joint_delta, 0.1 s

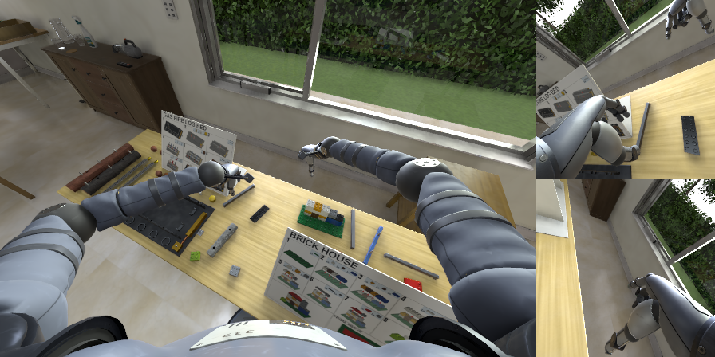R joints 71 21 -103 44 84 -26 11, 719 -173 119, 0 0 -100, 94 34 0, 72, tips 16 -12 123, 16 106 123, 6 43 74, -10 40 66, -21 39 60. L joints 53 38 -76 100 28 -64 62, 563 132 168, 0 0 -100, -99 11 0, 54, tips 15 -12 124, 24 -81 126, 6 -81 125, -10 -40 66, -21 -39 60. Torso joints 841. Base. Head 0 52. Camera 126 0 766, 62 0 -78, 0 -100 0

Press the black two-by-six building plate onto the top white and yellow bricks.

R502503496512492501509486t499511501i499483500m500500500r500500500l500500499 L500500500500500500500501t500500500i500499500m500500500r500500499l501499500 B500500500
